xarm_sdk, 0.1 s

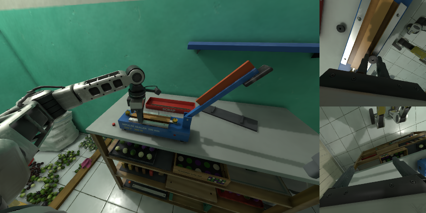R 319 -250 221, 0 0 -100, 0 100 0, 110. L 451 267 94, 0 0 -100, -92 -39 0, 23. Base. Camera 122 34 425, 77 32 -56, 38 -93 0
right.set_servo_cartesian([319.0, -250.5, 221.0, 180.0, 0.2, -179.9])
right.set_gripper_position(850)
left.set_servo_cartesian([451.2, 267.0, 94.0, -179.9, -0.1, -67.3])
left.set_gripper_position(179)
base.move(0.0, 0.0, 0.0)

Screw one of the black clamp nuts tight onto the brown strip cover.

right.set_servo_cartesian([319.0, -250.6, 220.9, 179.9, 0.2, -179.9])
left.set_servo_cartesian([450.8, 266.8, 94.0, -179.9, -0.1, -68.5])
left.set_gripper_position(1)
base.move(0.2, -0.1, 0.0)
